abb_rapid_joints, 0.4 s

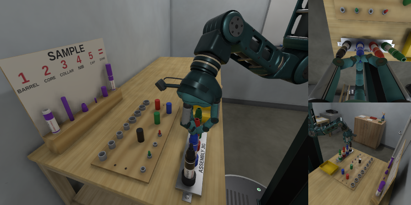R joints -34 -6 126 18 -84 155, 314 201 142, 1 0 -100, -45 -89 -1, 1, tips 0 -7 152, 9 5 152, -8 5 151. Torso joints 805. Base. Camera 289 520 406, 35 -79 -50, -93 -36 -6
MoveAbsJ [-34.3,-5.5,126.4,18.2,-84.4,155.2], vmax, fine, tool0;
g_MoveTo 1.2;
Set_thumb [0.0,-7.3,151.5];
Set_index [9.0,5.2,151.5];
Set_middle [-7.8,4.5,150.6];
Set_torso [805.0];
Set_base [0.0,0.0,0.0];

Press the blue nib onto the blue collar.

MoveAbsJ [-34.3,-5.5,126.3,18.2,-84.8,155.3], vmax, fine, tool0;
g_MoveTo 6.0;
Set_thumb [0.0,-10.3,152.0];
Set_index [11.1,6.8,151.9];
Set_middle [-10.5,6.2,151.0];
Set_base [0.1,0.0,0.0];
